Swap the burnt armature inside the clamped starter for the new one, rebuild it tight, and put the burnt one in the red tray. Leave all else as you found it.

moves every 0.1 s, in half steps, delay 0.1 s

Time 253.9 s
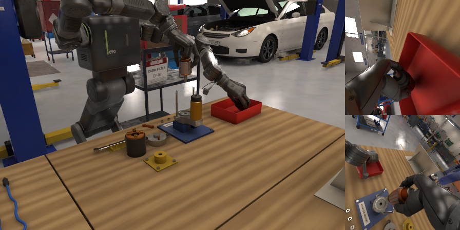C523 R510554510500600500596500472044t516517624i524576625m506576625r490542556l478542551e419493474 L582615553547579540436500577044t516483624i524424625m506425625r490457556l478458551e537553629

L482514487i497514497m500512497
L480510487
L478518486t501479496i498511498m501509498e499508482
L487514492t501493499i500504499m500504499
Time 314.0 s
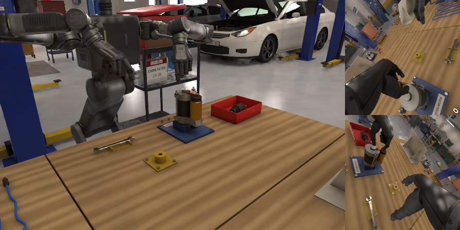C523 R448558467500600500597500476092t515493624i524600625m506600625r490540566l478539559e346514467 L502568502500600500495500600014t515474624i515432626m507456574r491460566l479461559e538533595

Lt500496499i500506499m500500499r500500499
Lt500499500i500501500m500500501r500499500
Li500501500m500500501
Lt500497500i500503500m500500499r500500499l500500499
Lt500501500i500499500m500500501r500500501l500500501
Lt500496499i500503499m500500499r500500499l500499500
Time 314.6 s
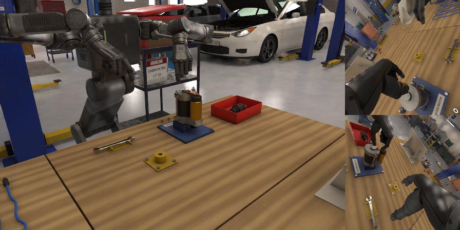C523 R448558467500600500597500476092t515493624i524600625m506600625r490540566l478539559e346514467 L502568502500600500495500600011t515472624i516436625m506457573r490460565l479461559e538533595

Lt500500501i500499500m500500501r500500501l500500501
L500504514500502500500t500498500i500502500e504496513
L496516536500508500500t500495499i500505499m500500498r500500498l500500498
L494530562498512500500t500501500i500499500m500500501r499500500l501500500
L495542584498516500500i499497501m500500501r500500501
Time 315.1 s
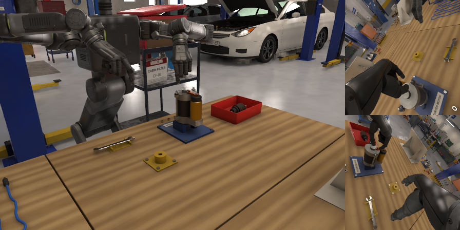C523 R448559467500600500597500476092t515493624i524600625m506600625r490540566l478539559e346514467 L502570505500600500497500600008t515470624i516437625m506457574r490460566l478461559e539533598

L494550600500520500500r500500501
L491556606500524502500
L491562606500524502500
L493568598500522500500
